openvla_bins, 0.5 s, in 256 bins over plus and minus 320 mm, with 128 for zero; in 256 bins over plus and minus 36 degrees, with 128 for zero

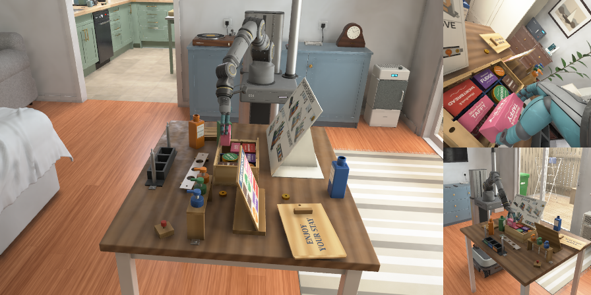R 15 -75 1381, -3 90 44, -9 43 -90, 73, tips 12 -3 104, 18 82 105, 4 83 106. Base. Camera 692, 1 -90 -44

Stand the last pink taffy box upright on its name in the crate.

128 134 131 128 128 128 181 128 128 128 128 128 128 128 128 128 128 128 128
